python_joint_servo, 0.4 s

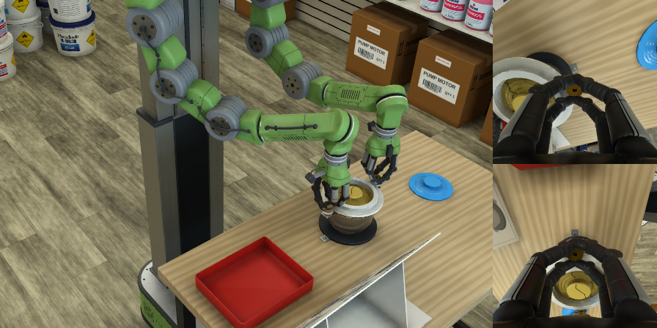R joints -29 16 34 57 129 136 -18, 521 42 977, 0 0 -100, -100 7 0, 0, tips 19 -1 145, 18 6 146, -18 5 146, -18 -6 146. L joints 5 -4 53 59 128 138 6, 523 238 977, 0 0 -100, 44 90 0, 0, tips 19 4 146, 18 -4 145, -18 -4 146, -18 2 146. Torso joints 833. Base. Camera 1319 -943 2049, -60 52 -60, 64 77 2
right.servo_j([-0.499, 0.274, 0.594, 0.995, 2.249, 2.374, -0.318])
right.gripper.move(0.000)
right.move_thumb(0.019, -0.001, 0.145)
right.move_index(0.018, 0.006, 0.146)
right.move_middle(-0.018, 0.005, 0.146)
right.move_ring(-0.018, -0.006, 0.146)
left.servo_j([0.090, -0.064, 0.926, 1.024, 2.228, 2.407, 0.113])
left.gripper.move(0.000)
left.move_thumb(0.019, 0.004, 0.146)
left.move_index(0.018, -0.004, 0.145)
left.move_middle(-0.018, -0.004, 0.146)
left.move_ring(-0.018, 0.002, 0.146)
torso.move(0.833)
base.move(0.000, 0.000, 0.000)

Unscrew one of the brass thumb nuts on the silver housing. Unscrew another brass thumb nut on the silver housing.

right.servo_j([-0.501, 0.232, 0.716, 0.880, 2.285, 2.315, -1.162])
right.move_thumb(0.018, 0.008, 0.141)
right.move_index(0.018, -0.010, 0.138)
right.move_middle(-0.018, -0.011, 0.137)
right.move_ring(-0.018, 0.011, 0.138)
left.servo_j([0.089, 0.003, 0.775, 1.156, 2.156, 2.501, 0.921])
left.move_thumb(0.018, -0.005, 0.141)
left.move_index(0.018, 0.010, 0.138)
left.move_middle(-0.018, 0.010, 0.138)
left.move_ring(-0.018, -0.012, 0.138)
